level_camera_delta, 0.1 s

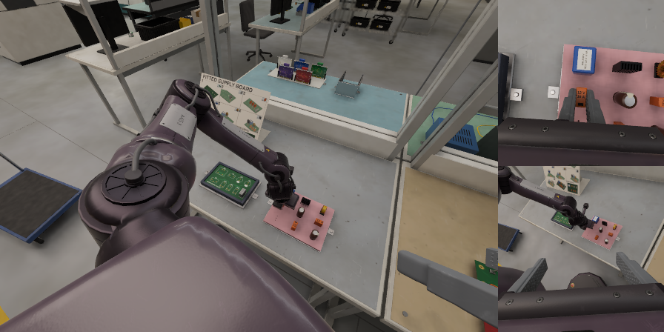R 208 210 57, -23 74 64, 97 22 9, 110. L 135 688 418, 21 92 34, 86 0 -51, 15. Base. Camera 742, 0 75 66, 100 0 0

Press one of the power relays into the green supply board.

R500500500500500500500 L487476505500500500485 B500500500
